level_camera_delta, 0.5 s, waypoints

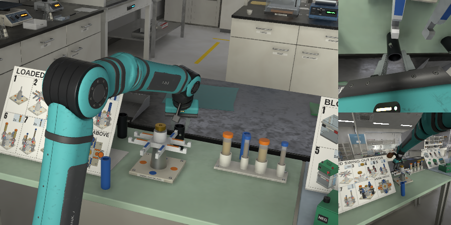R 76 680 1548, 0 90 44, -100 0 0, 37. Camera 1570, 2 38 93, 100 -6 0

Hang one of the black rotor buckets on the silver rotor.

R508458487500506499490
